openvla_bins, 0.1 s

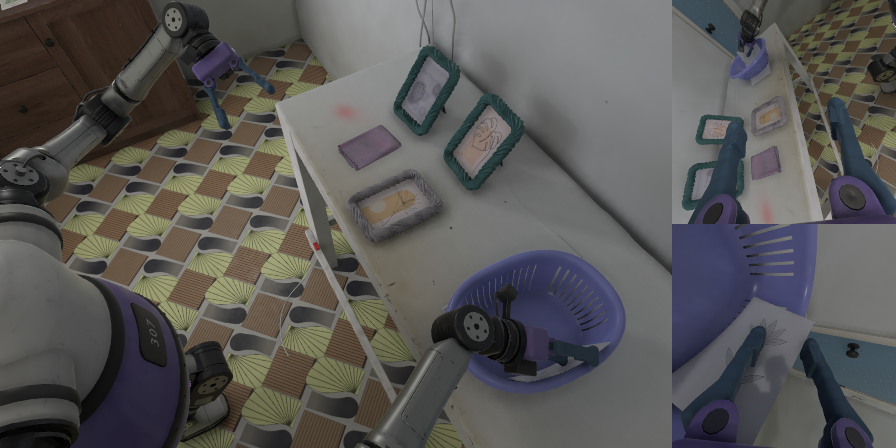R 378 209 748, 93 24 29, 35 -25 -90, 45. L -178 -234 932, 58 81 -2, -80 58 15, 100. Camera 865, -11 -57 -81

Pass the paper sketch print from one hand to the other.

127 128 124 139 128 129 93 128 128 128 128 128 128 255
